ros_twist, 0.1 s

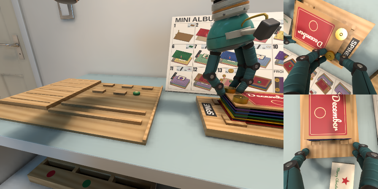R 553 -149 896, -7 37 -93, 97 26 3, 114, tips 0 -66 146, 12 65 147, -12 65 147. L 539 13 929, 15 -20 -97, -57 78 -25, 21, tips 0 20 147, 12 -18 148, -12 -18 148. Base. Head 30 21. Camera 184 47 1020, 81 47 -36, 50 -87 0

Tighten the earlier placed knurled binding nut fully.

right_twist: {linear: {x: 0.000, y: 0.000, z: 0.000}, angular: {x: 0.00, y: 0.00, z: 0.00}}
right_gripper: {position: 0.111}
right_thumb: {thumb_x: 0.000, thumb_y: 0.000, thumb_z: 0.000}
right_index: {index_x: 0.000, index_y: 0.000, index_z: 0.000}
right_middle: {middle_x: 0.000, middle_y: 0.000, middle_z: 0.000}
left_twist: {linear: {x: 0.000, y: 0.000, z: 0.000}, angular: {x: 0.00, y: 0.00, z: 0.00}}
left_gripper: {position: 0.006}
left_thumb: {thumb_x: 0.000, thumb_y: -0.032, thumb_z: 0.000}
left_index: {index_x: 0.000, index_y: 0.022, index_z: 0.002}
left_middle: {middle_x: 0.000, middle_y: 0.022, middle_z: 0.003}
cmd_vel: {linear: {x: 0.000, y: 0.000}, angular: {z: 0.00}}
head: {pan: 0.00, tilt: 0.00}
